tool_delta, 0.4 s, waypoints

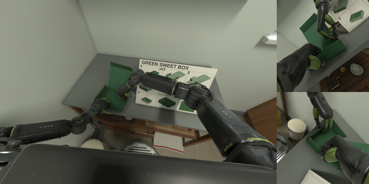R -87 576 342, 11 99 -5, -99 11 6, 0, tips 19 40 123, 22 52 125, 4 47 123, -11 43 120, -27 49 109. L -204 593 293, 13 91 39, -32 41 -85, 1, tips 15 -47 122, 21 -63 124, 5 -64 124, -13 -65 122, -28 -87 110. Base. Head 5 55. Camera 1434, 0 82 57, 100 0 0

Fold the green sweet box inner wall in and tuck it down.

R501499511501500500500t502534481i497480490m500494497r499500499l500500500 L502497500508500500499t506473485i499514495m500507497r500506498l500500500 B500500500
